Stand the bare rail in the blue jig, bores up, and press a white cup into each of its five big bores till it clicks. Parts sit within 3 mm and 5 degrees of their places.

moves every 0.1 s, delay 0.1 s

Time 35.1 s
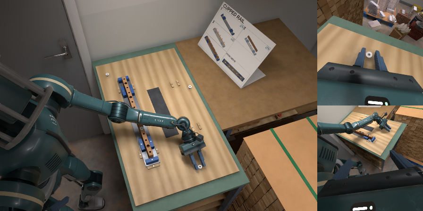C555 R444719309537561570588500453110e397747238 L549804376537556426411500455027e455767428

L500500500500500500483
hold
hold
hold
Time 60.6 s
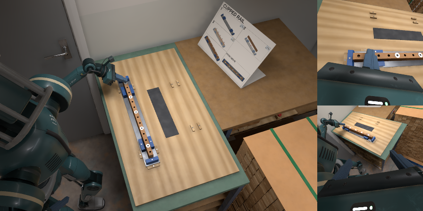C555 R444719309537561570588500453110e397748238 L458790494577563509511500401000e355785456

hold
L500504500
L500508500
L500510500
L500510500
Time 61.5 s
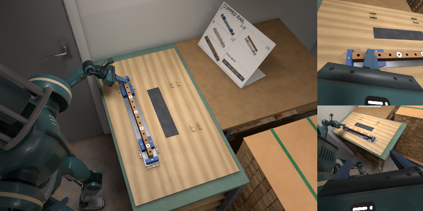C555 R443719309537561570588500453110e397748238 L458792494579561510511501401000e355785454

L499514501
hold
L499512500
L499503500
L500490501499500504540
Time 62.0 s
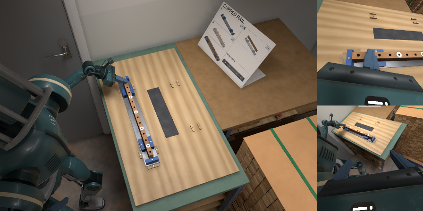C555 R443719309537561570588500453110e397748238 L458792494579560510511501401000e354785454

L503470503499500502540
L505453505500500500540
L508449507500500500540
L511450510500500501540e525485538
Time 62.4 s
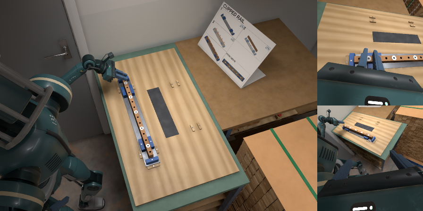C555 R444719309537561570588500453110e397747238 L459779496578562509512500401025e359781466

L512452511
L511456510
L508466508
L506476506
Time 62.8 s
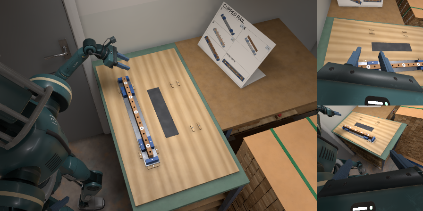C555 R444719309537561570588500453110e397748238 L464759500577563509511500401060e369774480

L503488503500500499500
L501496501
hold
hold
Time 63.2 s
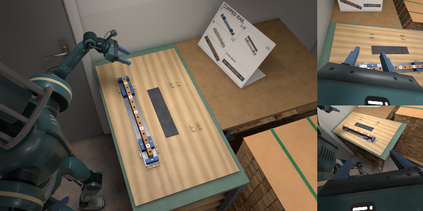C555 R444719309537561570588500453110e397748238 L465755501577563509512500401060e370772482

hold
L500501500
hold
hold
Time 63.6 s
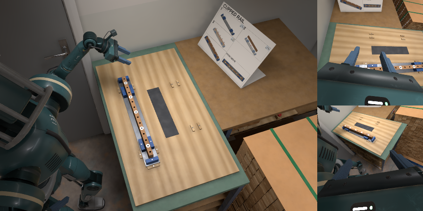C555 R444719309537561570588500453110e397748238 L465755502577563509511500401060e370772482

hold
hold
hold
hold
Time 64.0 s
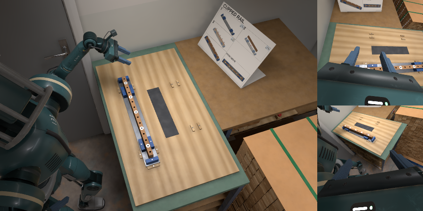C555 R444719309537561570588500453110e397748238 L465755502577563509511500401060e370772482

done
